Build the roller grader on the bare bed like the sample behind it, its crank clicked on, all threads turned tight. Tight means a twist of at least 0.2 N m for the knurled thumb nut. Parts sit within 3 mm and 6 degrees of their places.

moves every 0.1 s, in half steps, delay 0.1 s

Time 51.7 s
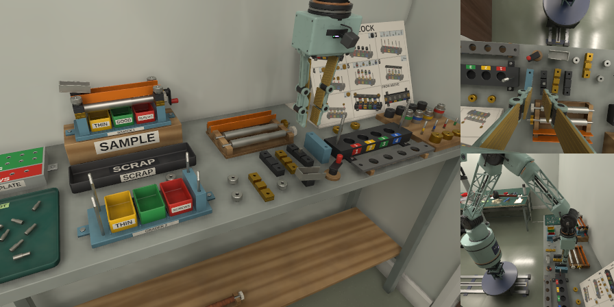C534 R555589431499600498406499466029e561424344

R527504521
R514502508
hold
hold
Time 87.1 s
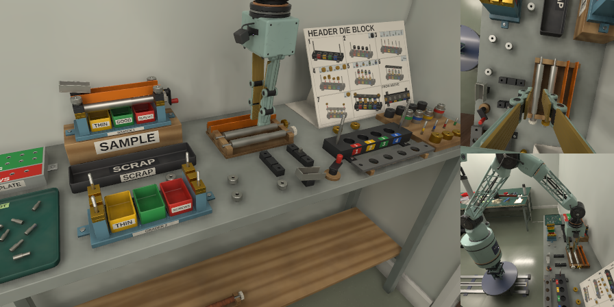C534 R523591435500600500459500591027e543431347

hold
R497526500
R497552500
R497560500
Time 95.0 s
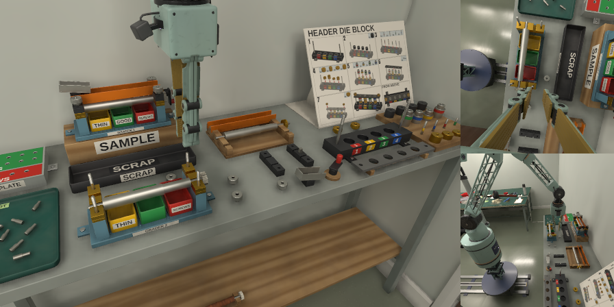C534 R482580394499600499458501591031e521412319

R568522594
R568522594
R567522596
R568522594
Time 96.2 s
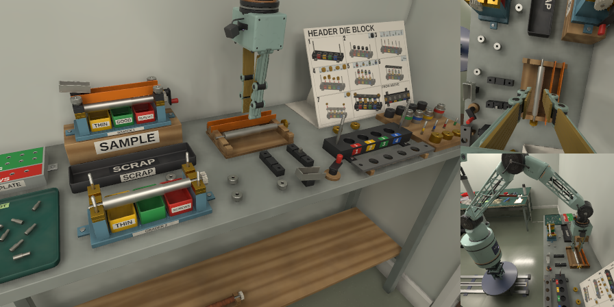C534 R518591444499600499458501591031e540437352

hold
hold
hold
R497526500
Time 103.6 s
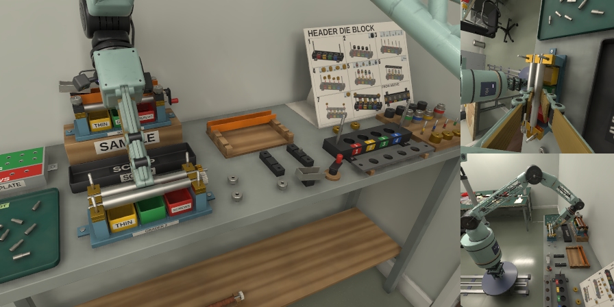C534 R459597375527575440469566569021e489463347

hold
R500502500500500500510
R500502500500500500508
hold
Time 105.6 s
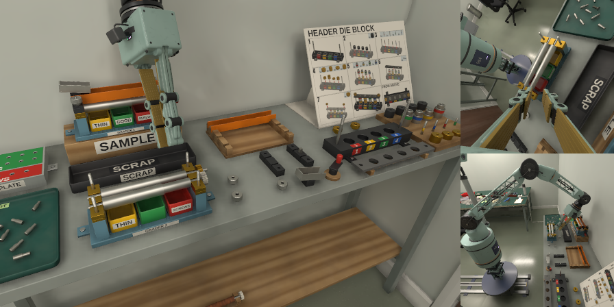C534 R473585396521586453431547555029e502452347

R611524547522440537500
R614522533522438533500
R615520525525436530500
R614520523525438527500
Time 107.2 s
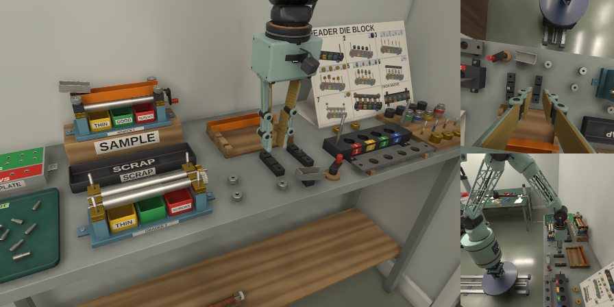C534 R530597413500600500409500459029e546421339

R500520500500500500505
R500538500
R502546501
R500540500500502500500
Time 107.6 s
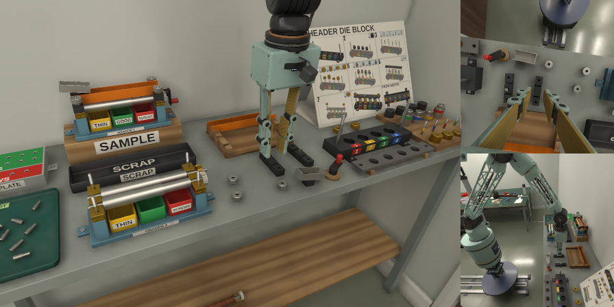C534 R530602413500600500409500459034e545424341

R500530500
R500520500
R500510500
hold
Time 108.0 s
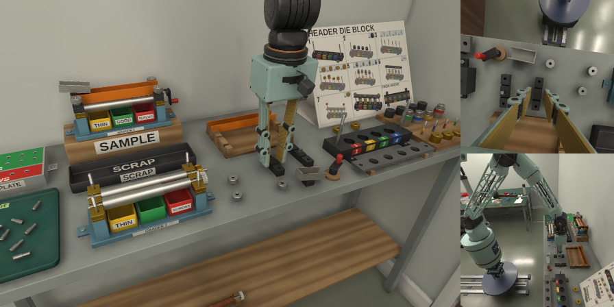C534 R530608413500600500408500460034e545428345

hold
hold
R500498500500500500478
hold
R500500500
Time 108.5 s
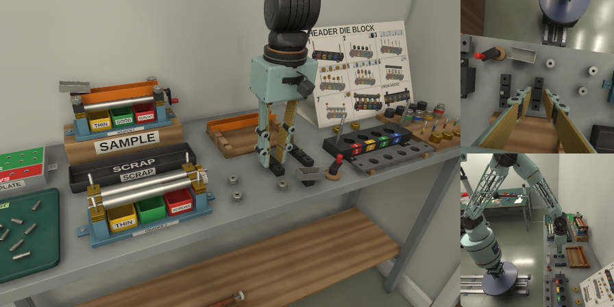C534 R530608413500600500408500460031e545428345

hold
hold
hold
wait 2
R497476498
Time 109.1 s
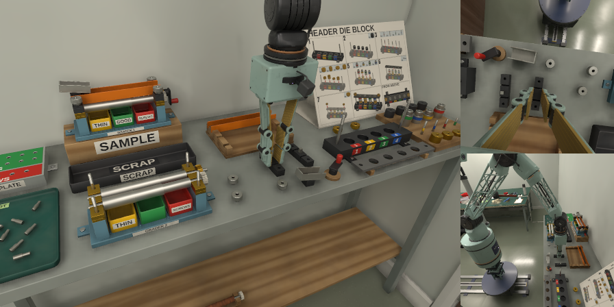C534 R530608413500600500408500460021e545428345

R489452491
R469440475
R446446462
R428450449
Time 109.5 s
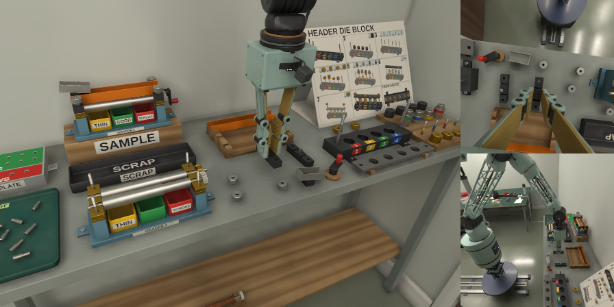C534 R525599409500600501408500460021e544422339

R419452441
R415454440
R414454438496498502500
R416452439
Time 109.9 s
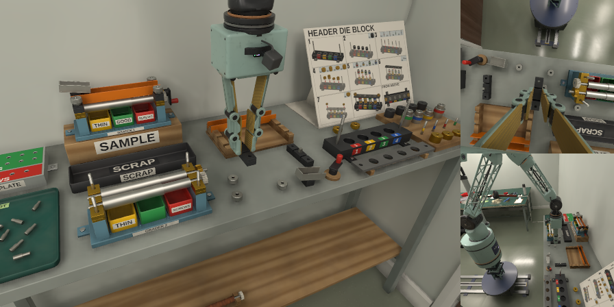C534 R508588396501600501409502460021e534413327

R419454441
R427460448
R438466456
R450474466
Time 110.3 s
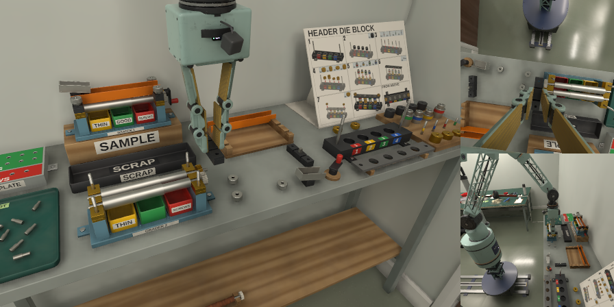C534 R491579384501600501409501459021e526406315

R463482476
R477498487
R489508494
R496510499
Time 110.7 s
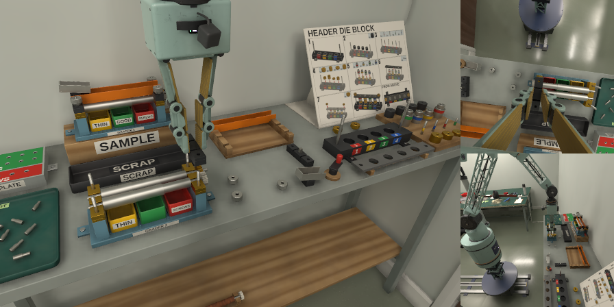C534 R484577379501600500409501459021e523405310

hold
R500498500
hold
R500500500
R500510500
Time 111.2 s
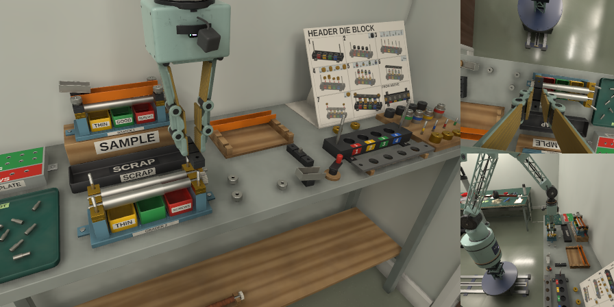C534 R484578379500600500409500459021e523405310

R501520498
R501520498
R501514498
R500506500
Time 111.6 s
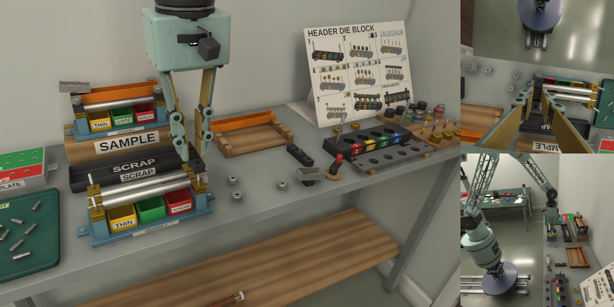C534 R484581379500600500409500459021e522407312

hold
hold
R500512500
R500526500
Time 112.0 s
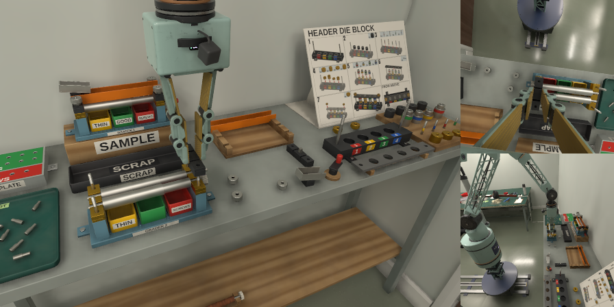C534 R484582379500600500409500459021e521407313

R500526500
R500516500
hold
R500502500
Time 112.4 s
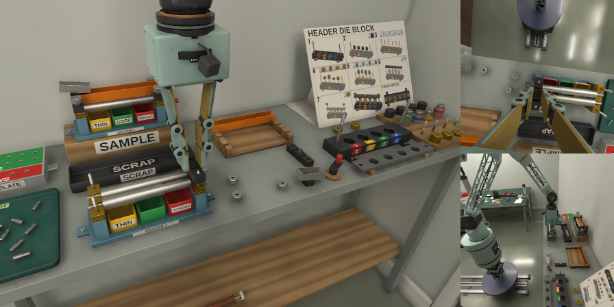C534 R484587379500600500409500459021e520410316

hold
hold
R500504500
R500508500
R500510500
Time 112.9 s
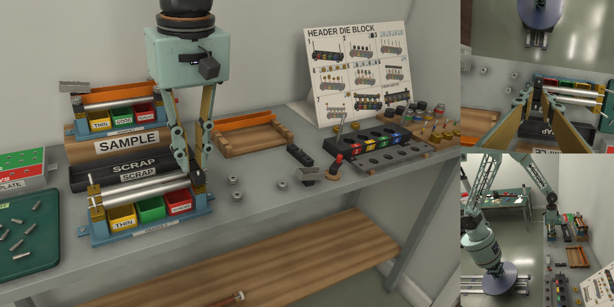C534 R484588379500600500409500459021e520410316

R501508498
hold
R500500500
R500500500
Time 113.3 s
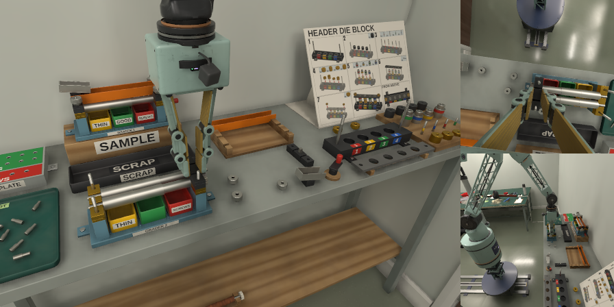C534 R484590379500600500409500459021e519411317

hold
R500498500
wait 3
R500500500500500500513
hold
hold
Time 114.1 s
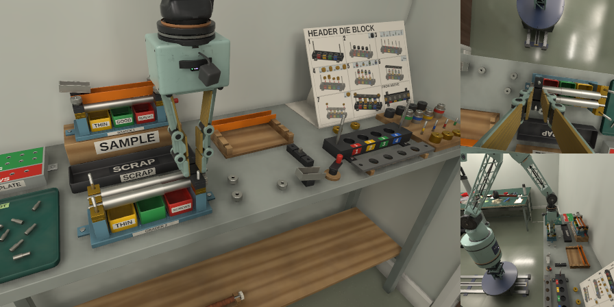C534 R484590379500600500409500459021e519411317

hold
hold
hold
R503478502
R509458507
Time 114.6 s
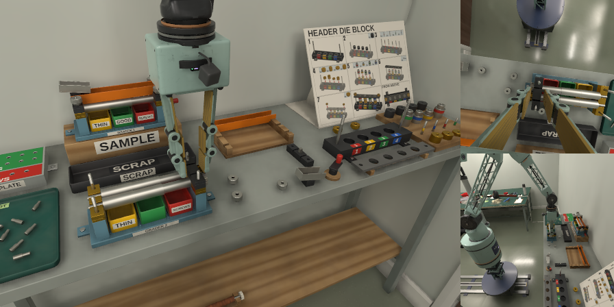C534 R484590379500600500409500459034e519411317

R529462518
R549486531500498500500
R574504548
R591512559
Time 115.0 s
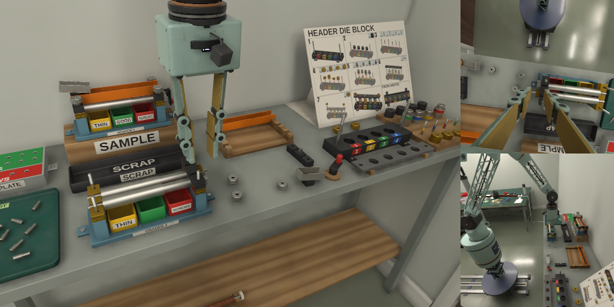C534 R490583383500600500409500458034e525408316

R597518564
R597518564
R597516564
R599516565
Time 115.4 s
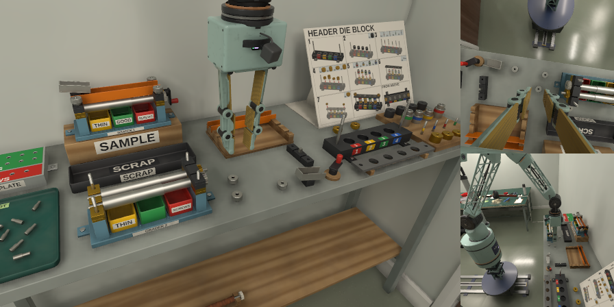C534 R510586396499600499409498458034e536412325

R597518564
R597518564
R591516559
R582516554
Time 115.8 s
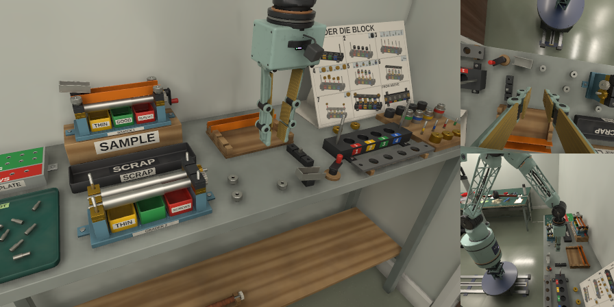C534 R531590411498600499409498458034e548417335

R568512546
R554510535
R537506524
R523504516
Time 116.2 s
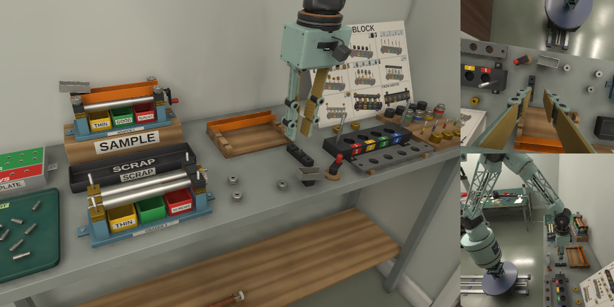C534 R547593421499600499409498458034e557422342

R511502509502498497500
hold
hold
hold
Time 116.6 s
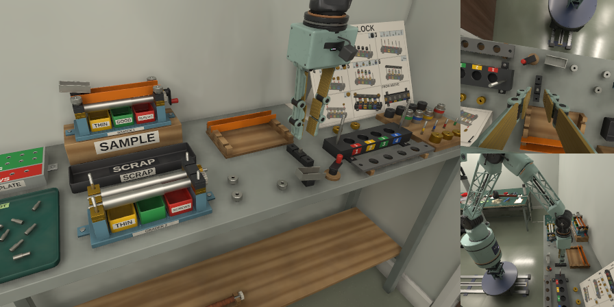C534 R550593423500600500410499457034e559423343

R498520499
R498538499
R499548502500498500500
R500542500
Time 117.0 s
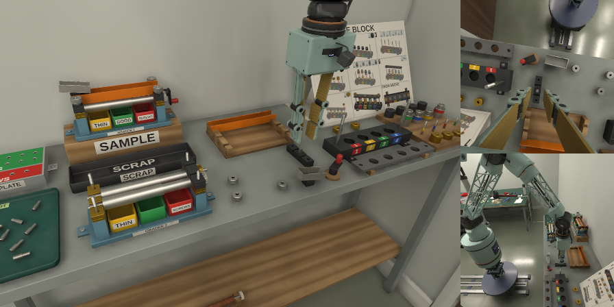C534 R550597423500600500410500457034e558425345

R500538500
R500532500
R500524500
R500518497
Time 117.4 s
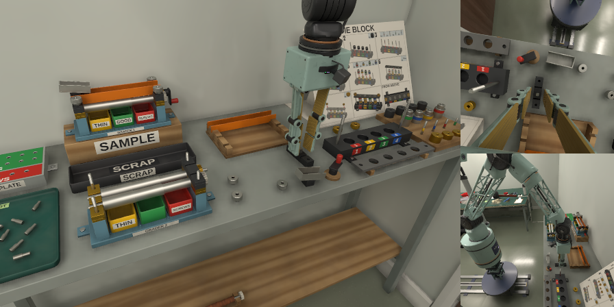C534 R550606423500600500410500457034e558430349

R498510499
R500502500
hold
hold
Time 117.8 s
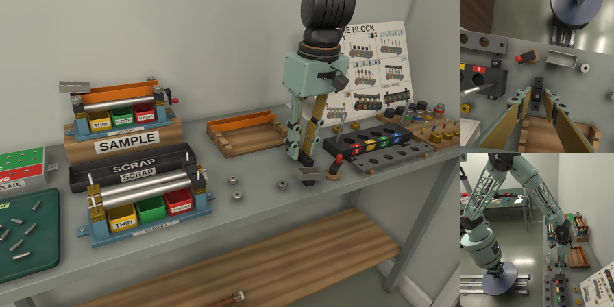C534 R550608423500600500410500457034e557431350

R500502500500500500478
hold
R500500500
hold
hold
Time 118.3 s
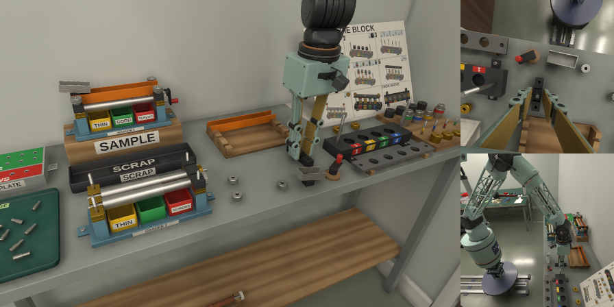C534 R550608423500600500410500457023e557431350

hold
hold
hold
R500468500
R497434500
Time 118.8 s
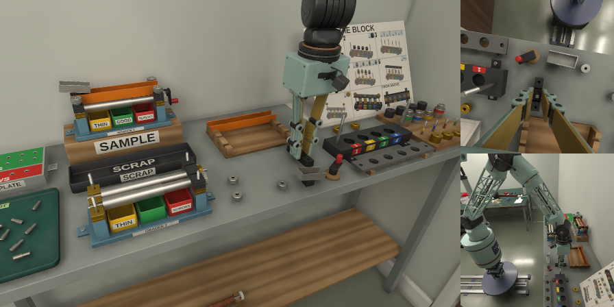C534 R550608423500600500410500457021e558431350

R489404494
R476396486
R449408470
R427434458
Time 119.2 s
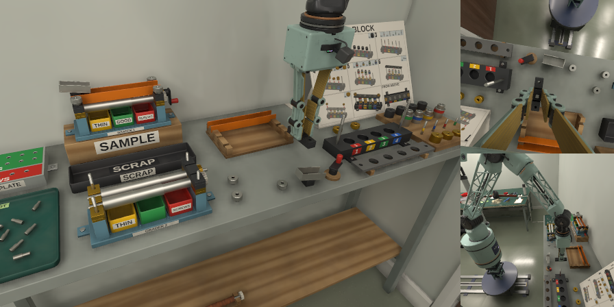C534 R547591421500600501410500457021e557420340

R407466450
R396482441
R393492439
R393492439498502503500
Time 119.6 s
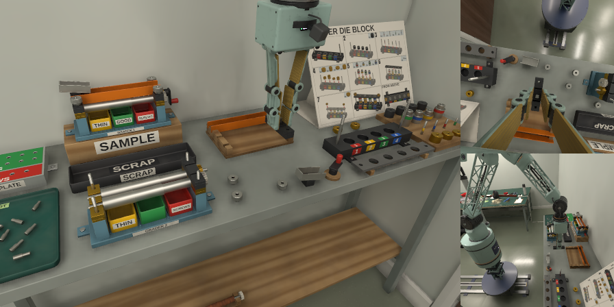C534 R528581410501600501410501457021e546412329

R395492440498502503500
R393492439
R393494439
R393494439
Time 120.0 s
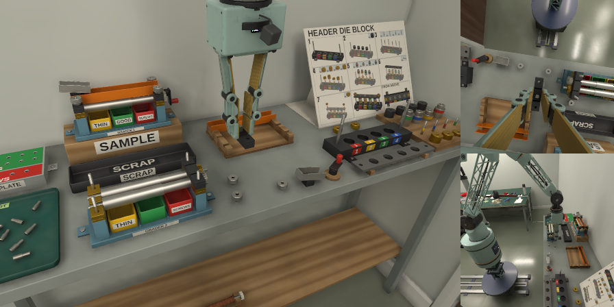C534 R505579397501600501409502458021e534409321

R393494439
R393494439498502503500
R395494440
R392492440
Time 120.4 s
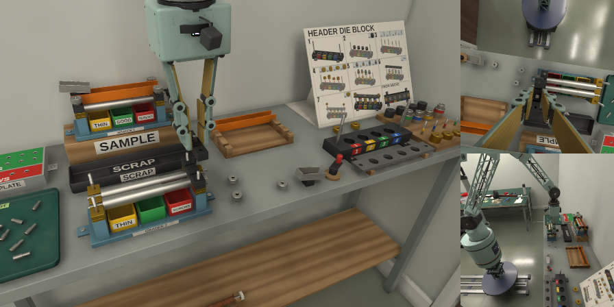C534 R482578383502600501409502458021e521407313

R392492440
R395494440
R401494445
R412494451
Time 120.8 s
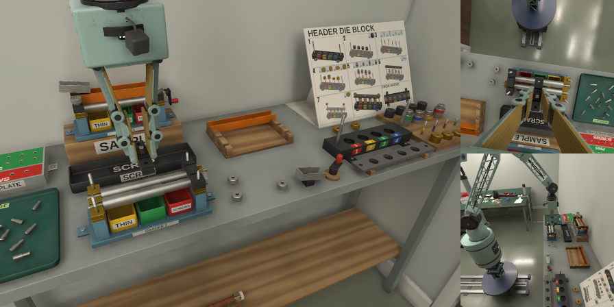C534 R459577370502600501409502458021e508408305

R428496459
R445500470498502503500
R465508483
R483514492
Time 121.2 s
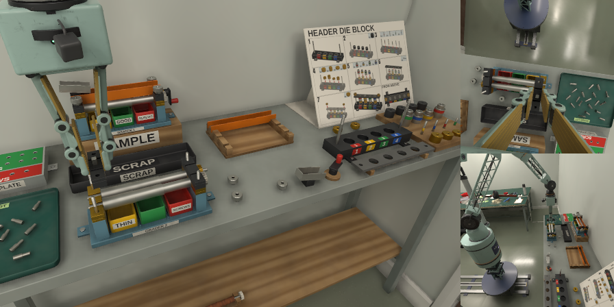C534 R443576360501600501409502459021e500409299

R494512498
hold
hold
R500510500
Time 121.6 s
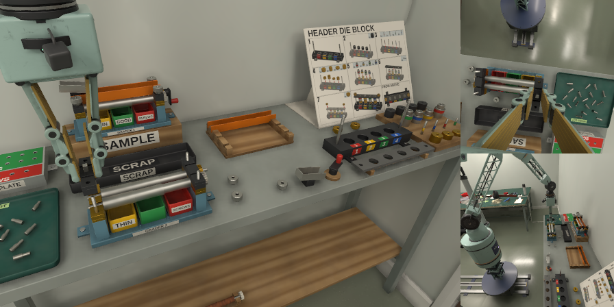C534 R440579359500600500409500459021e498410300

R501520498
R500520500
R500510500502500501500
R500504500
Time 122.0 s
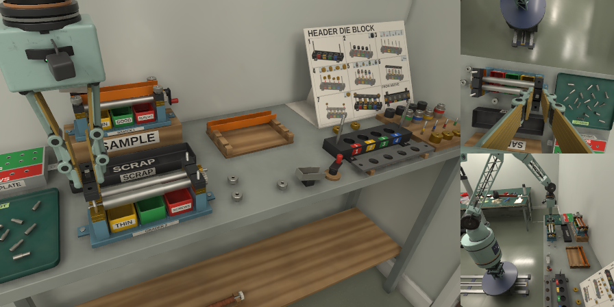C534 R441582359500600500409500459021e497412301

hold
hold
R500514500
R500528500
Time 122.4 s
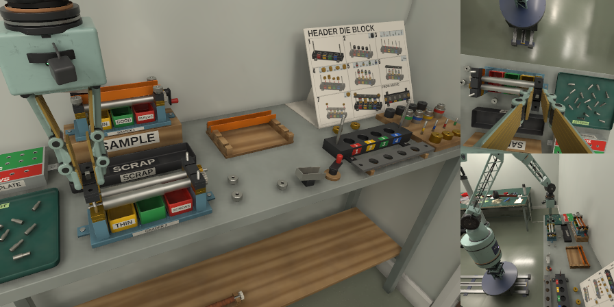C534 R441583359500600500409500459021e497412301

R500528500
R501514498
R500504500
R500500500
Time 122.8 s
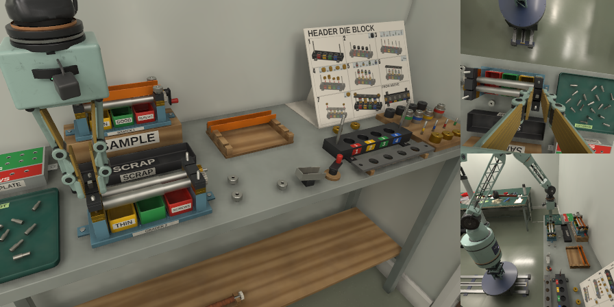C534 R441588359500600500409500459021e495414303

hold
hold
R500500500
R498504499
R498506499
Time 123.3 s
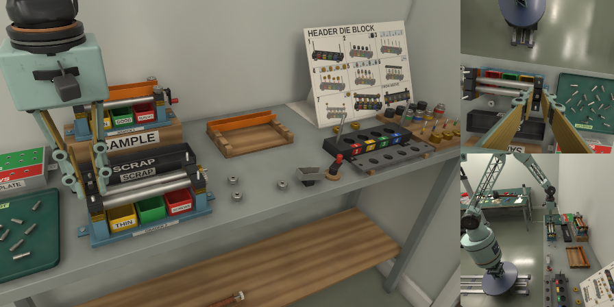C534 R441588359500600500409500459021e495414304

R500508500
R500508500
R500508500
hold
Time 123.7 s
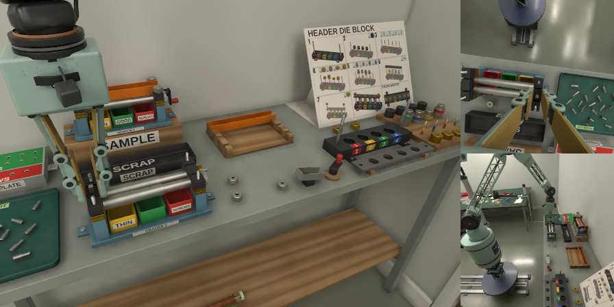C534 R440590359500600500409500459021e494415304

hold
R500502500500500500510
R500502500500500500508
hold
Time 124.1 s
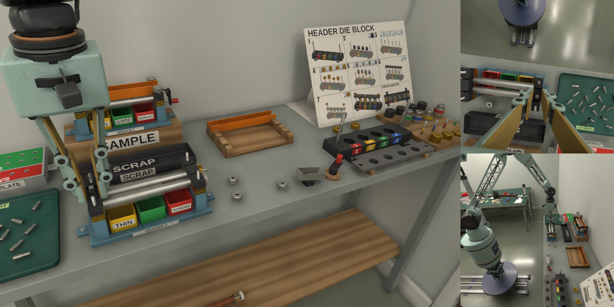C534 R440591359500600500409500459021e494416305

hold
hold
hold
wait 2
R500470500
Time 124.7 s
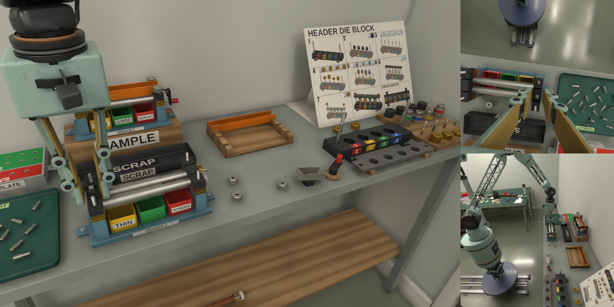C534 R440591359500600500409500459029e494416305

R502444504500498500500
R513438513500494500500
R523456529498488499500
R540488549498480499500
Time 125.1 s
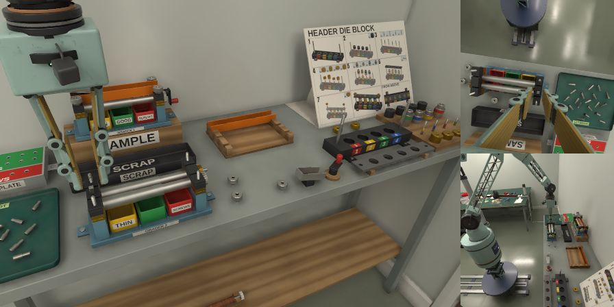C534 R442582360500600501410500457029e498411301

R554518568500472500500
R564544581500468500500
R567550583500466500500
R565550579501466498500
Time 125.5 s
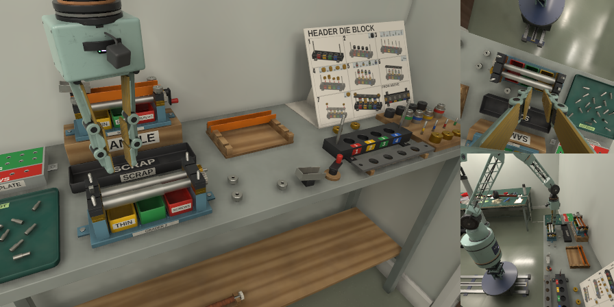C534 R452584374500600499420499440029e503414310

R560546573503470500500
R550540560503476500500
R540532549504480498500
R527520534504486498500
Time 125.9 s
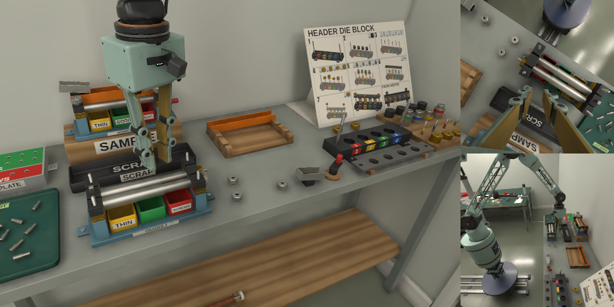C534 R465594390499600498435498424029e508422324

R520514520504492498500
R508508509504496498500
R500502503503498500500
hold
